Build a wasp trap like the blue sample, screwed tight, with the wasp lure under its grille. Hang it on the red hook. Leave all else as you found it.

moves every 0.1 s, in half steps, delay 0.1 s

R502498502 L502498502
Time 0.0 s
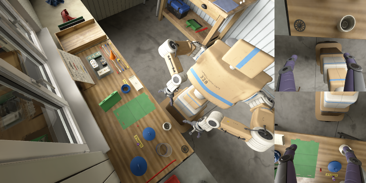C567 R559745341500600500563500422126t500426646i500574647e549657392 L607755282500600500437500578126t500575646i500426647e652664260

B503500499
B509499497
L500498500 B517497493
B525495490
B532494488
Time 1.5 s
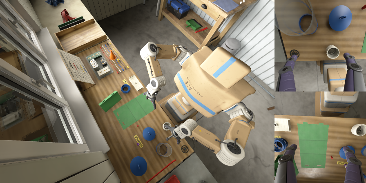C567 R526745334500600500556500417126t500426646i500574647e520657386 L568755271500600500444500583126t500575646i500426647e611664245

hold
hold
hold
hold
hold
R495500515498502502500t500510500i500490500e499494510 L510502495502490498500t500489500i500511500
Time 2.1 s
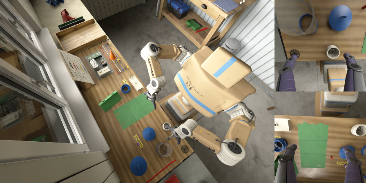C567 R526745334500600500556500417126t500426646i500574647e521657385 L568755271500600500444500583126t500575646i500426647e611664245

R483504534498504502500t500512500i500488500e495490529 L519510488504478496500t500488500i500512500
R470510557498508504500t500511500i500489500e485498552 L532518477505462493500t500489500i500511500
R458516579497512506500t500508499i500490499e478508575 L545526467509446491500t500492499i500510499
R451518592495514507500t500506500i500489500e477514591 L554532460513436491500t500493500i500511500
R450518596495514509500t500506500i500489500 L558536458515430490500t500494500i500511500
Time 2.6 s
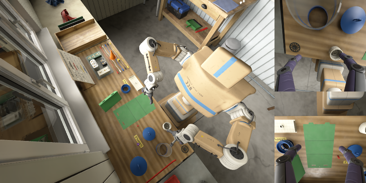C567 R520748346497600498551500414105t500439646i500560647e518656397 L575759266504600506423500564105t500561646i500440647e616669239

R450520598497514508500t500506500i500488500 L558536458515428492500t500494500i500512500
R448520600497516508500t500507500i500489500 L560536456517428494500t500494500i500512500
R448518596497516510500t500507500i500489500 L556532458518430498500t500493500i500512500
R448520598499514510500t500508500i500488500 L554532462518428500500t500492500i500512500
R448520598499514510500t500508500i500488500 L549528467516428502500t500492500i500512500
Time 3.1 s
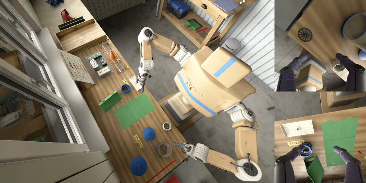C567 R505754372489599495538499408078t500449646i500544647e515664426 L590769254500597524400499501077t500551646i500457647e639681224

R448518596497516510500t500508500i500488500 L543524471517432504500t500492500i500512500
R446520598497516510500t500508500i500495500 L541524474515434507500t500492500i500512500
R448520596499514510500t500509500i500495500 L536520476513440509500t500491500i500511500
R446520598499514510500t500512500i500496500 L526512483509454507500t500488500i500505500
R446518596499516510500t500508500i500499500 L515506490504472504500t500488500i500504500
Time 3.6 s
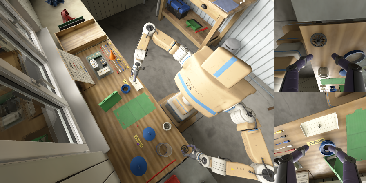C567 R490760399480598494525499403053t500461646i500531647e523676450 L601777246476592531420500441048t500539646i500474647e668691220

R446520596501516510500t500504499i500491498 L508502497502488502500t500488500
R445520594501514510500t500504500i500498500 Lt500498499i500506498
R444518598499516512500t500505499i500492498 L502498500t500494498i500513496
R446516598499516512500t500503500i500502500 Lt500497499i500504499
R446518598501516512500i500502500 Lt500491499i500508498
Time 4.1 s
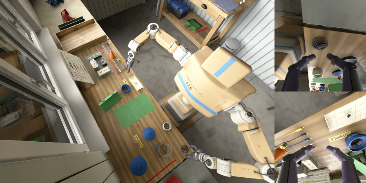C567 R474766425472596496512499401037t500471646i500525646e532687463 L603778245471591530428500431028t500526645i500482645e673692221

R444518598501516512500i500504501 Lt500499501i500493502
R444518596501514512500 Li500493502
R443516594501514512500
R445514592501514512500
R450512582501514512500
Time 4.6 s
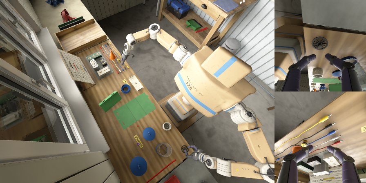C567 R459773452464593501498500400038t500472646i500527647e535690465 L603778245471591530428500431026t500522646i500479646e673692221

R462508558501510510500
R474502537501506506500
R486496516
hold
R502496498
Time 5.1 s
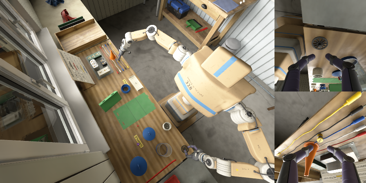C567 R450775467459591504490499401038t500472646i500527647e531690461 L603778245471591530428500431027t500522646i500478647e673692221

hold
hold
hold
R502494498
R504492498
hold
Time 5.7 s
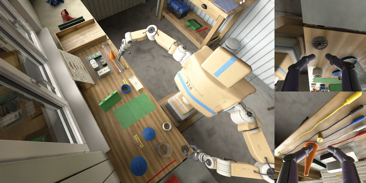C567 R450775467458591504490500401038t500472646i500527647e531690461 L603778245471591530428500431027t500522646i500478647e673692221

hold
hold
R500502500 L504504500
R498508502 L504510498
R498518502 L504520498
R498526502 L504530498
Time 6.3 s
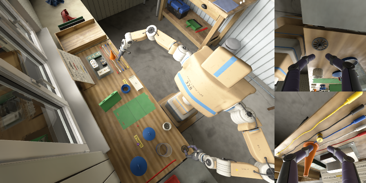C567 R450776467458591504490500401038t500472646i500527647e530690461 L603779245471591530428500431027t500522646i500478647e673692221

R498530502 L504532500
R500528502t500504500i500495500e491520487 L504530500t500496500i500505500
R502520500 L504522500
R504512502t500504500i500495500 L504512500t500496500i500505500
R502502500t500504500i500495500 L502504500500498502500t500496500i500505500
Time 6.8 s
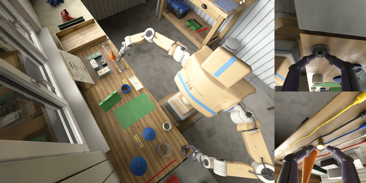C567 R449785467459591504490500401032t500475646i500524647e527693458 L603787245471591530428500431022t500520646i500481647e671695221

Rt500504500i500495500 Lt500496500i500505500
Rt500504500i500495500 L502498500500500500500t500496500i500505500
Rt500504500i500495500 Lt500496500i500505500
Rt500504500i500495500 Lt500496500i500505500
Rt500499500i500499500 Lt500499500i500503499
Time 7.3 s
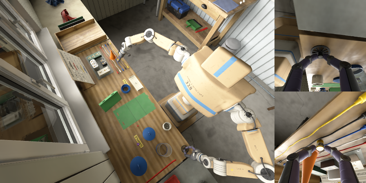C567 R449785467458591504490500401020t500481646i500518647e527694457 L603788245471591530428500431011t500515646i500487647e671696221

Rt500502499i500495498 Lt500496498i500508496
Rt500506498i500490496 Lt500493496i500512494
Rt500509497i500487495 Lt500492496i500512494
R504488500 Lt500491496i500512495
R506478495500498502500t500509497 Lt500491497
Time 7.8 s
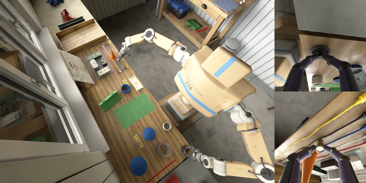C567 R449785467458591504490500401017t500482646i500515646e527694457 L603788245471591530428500431008t500514645i500489646e671696221

R516470480500492502500
R528468461500482500500
R544472437500470500500
R558480418500462498500
R565482407500458498500
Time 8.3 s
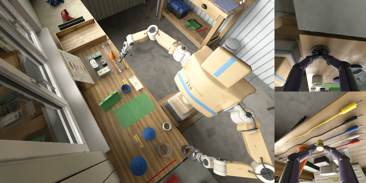C567 R455779459457590499503500400017t500482646i500515646e535692465 L603788245471591530428500431008t500513646i500489646e671696221

R567486405500456500500
R567486405500456500500
R567486405500456498500
R565488405498456498500
R567490405498456498500
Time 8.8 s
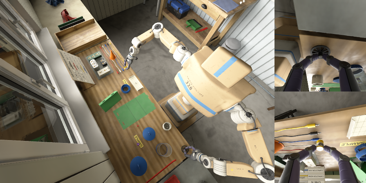C567 R472776433461591483542501409017t500482646i500515646e543692471 L603788245471591530428500431008t500513646i500489646e671696221

R566490403498456498500 L502498500
R566492403500460498500
R566494403500466498500
R565496405498470498500
R566496403498470498500
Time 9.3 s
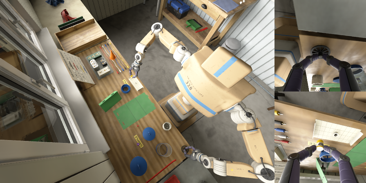C567 R490774407470591471572501431017t500482646i500515646e540691469 L603788244471591530428500431008t500513646i500489646e671696221

R565496405500472498500
R565496405500472500500e440488446 Le498500498
R565496405498470500500
R563494407498472500500
R565496407500472498500
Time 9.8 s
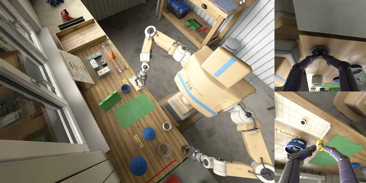C567 R507773380480591463588501453017t500482646i500515646e526689456 L603788244471591530428500431008t500513646i500489646e671696221

R565496405500472498500
R566498403500472498500
R566496403500470500500e457494378
R565496405498470500500e470490381
R565496405498472498500
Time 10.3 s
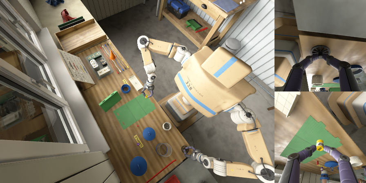C567 R525773354490591460598501478017t500482646i500515646e511687427 L603788244471591530428500431008t500513646i500489646e671696221

R565496407500472498500
R563494407500472500500
R565494405498472500500
R565496407498472500500e521500395
R565496405500470500500
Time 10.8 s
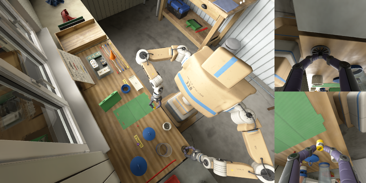C567 R543773327502591459600500504017t500482646i500515646e510687395 L603788244471591530428500431008t500513646i500489646e671695221

R563496405500472500500
R563496407498472498500
R559496413498474500500
R556494418498476500500
R542496439498482500500e542498443
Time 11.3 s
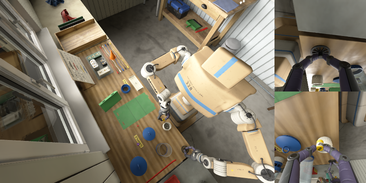C567 R561773300513591461595500531017t500482646i500515646e521688368 L603788244471591530428500431008t500513646i500489646e671696221

R528496461498488500500
R510496485498494500500
hold
hold
hold
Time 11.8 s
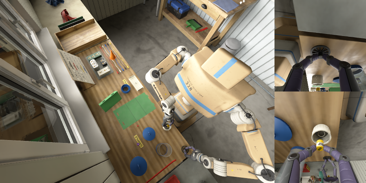C567 R567772291517591462591500540017t500482646i500515646e528687360 L603788244471591530428500431008t500513646i500489646e671696221

hold
hold
R501498506
hold
R499498506
hold
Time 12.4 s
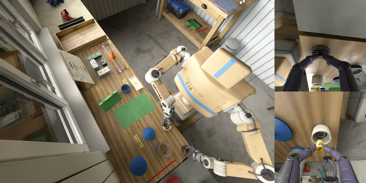C567 R567773291517591462592500540017t500482646i500515646e528688360 L603788244471591530428500431008t500513646i500489646e671696221

hold
hold
R502508502
R502520504
R500530504502500500500
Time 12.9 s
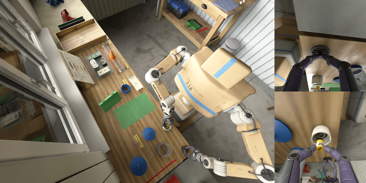C567 R567774291517591462591500540017t500482646i500515646e528688360 L603788244471591530428500431008t500513646i500489646e671696221

R500536504
R500532504
R500522504
R500514504
R500508504
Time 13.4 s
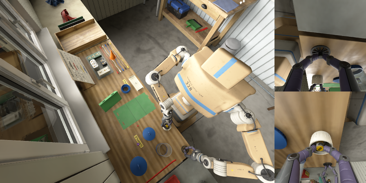C567 R567782291517591463591499540017t500482645i500516646e528694360 L603788244471591530428500431008t500513646i500489646e671696221

hold
R498504502500500500500
hold
hold
R500498504
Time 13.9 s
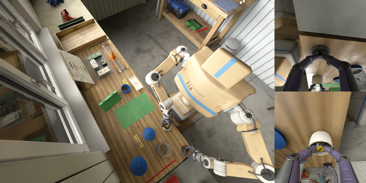C567 R567783291518591463591499541017t500483645i500516646e528695360 L603788244471591530428500431008t500513646i500489646e671696221

R500494504
R500486502
R500480502
R500482504
R500486504
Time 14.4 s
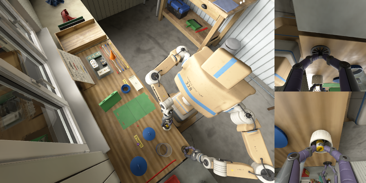C567 R567780291517591463591499540017t500483645i500516646e528693360 L603788244471591530428500431008t500513646i500489646e671696221

hold
R500494502
Li500511496
hold
hold
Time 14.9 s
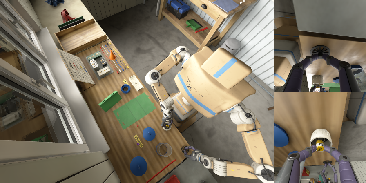C567 R567779292517591463591499540017t500483645i500516646e528692360 L603788244471591530428500431008t500513646i500489646e671696221

R502500504500500498500
R502502504500500496500
R500504504499500494500
R501504506499500492500
R501504506497500492500
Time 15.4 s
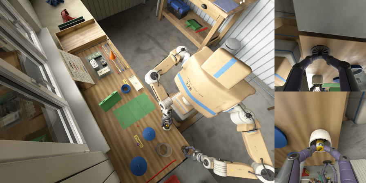C567 R567780292520591463591496540017t500483645i500516646e527694361 L603788244471591530428500431008t500513646i500488646e671696221

hold
R502498504500500498500
hold
R500498502
hold
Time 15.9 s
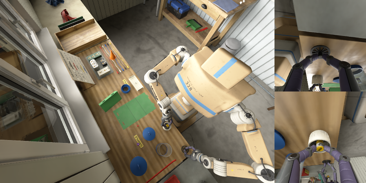C567 R568781292523590462591493540017t500483645i500516646e526695362 L603788244471591530428500431008t500513646i500488646e671696221

hold
R500498504
R500500504
R500504502
R500504502
R500504502
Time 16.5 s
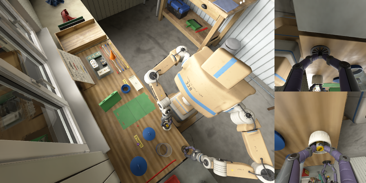C567 R567782292523590462591493540017t500483645i500516646e526696362 L603788244471591530428500431008t500513646i500488646e671696221

hold
R500500504
R500498504
hold
hold
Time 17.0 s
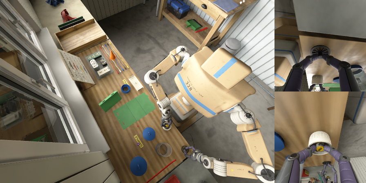C567 R567783292523590462591493540017t500483645i500516646e526697362 L603788244471591530428500431008t500513646i500488646e671696221

Rt500504499i500494498 Lt500490496i500514494
R500496502t500501500i500499500 L500496502i500515494
Rt500498500i500502500 L500488504
R500494504t500497500i500503500 L499478506
R500492504 L486466520
R500486502 L472456539t500489495
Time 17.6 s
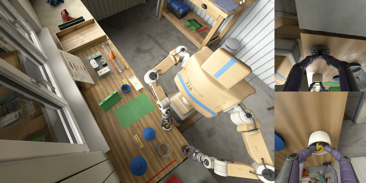C567 R567782292523590462591493540022t500480646i500518647e526696363 L603785245470591530428500430008t500513646i500489646e672695221

R498472504i500502500 L456456561e453486495
R493460511500504500500t500495500i500507500 L444460578e431488495
R477458527500512500500t500483500i500518500 L435464589e407492500
R458466545500522500500t500472500i500529500 L433470591e400496506
R440478563498530502500t500467500i500534500 L431474594e393496515
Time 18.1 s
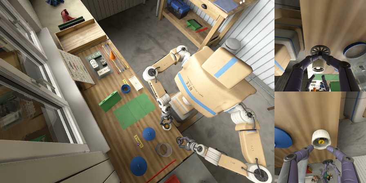C567 R563774296521590461594493534043t500469646i500529647e523691366 L588775264471591530428500431007t500512645i500488647e657692220

R425492576500536502500 L433476593e394494523
R418496583500540502500 L437476589e399492531
R418496583500542502500 L440478581
R420498583502542502500 L456484561
R418498581502542502500e479492585 L474488539
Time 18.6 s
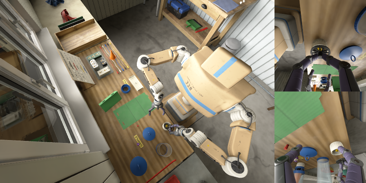C567 R541772316504590456600495498101t500441646i500559647e512689387 L571770287471591530428500431007t500512645i500488647e629690227

R420498579500540502500e487488584 L488492519500498502500
R418496581502540502500
R418496581502542502500
R420498579502542502500
R418498581502542502500
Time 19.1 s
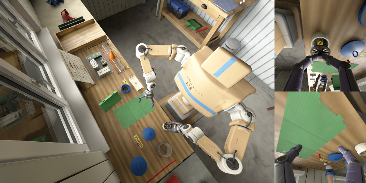C567 R518772338486590459592496460102t500441646i500559647e509687411 L568769291470591530429500430007t500512645i500488647e623690230

R416496581502542502500
R418496579502542502500e512494559
R420496579502542502500e514496553
R418496579502542502500e515498547 Lt500490496i500516493
R419496577502540502500e514496537
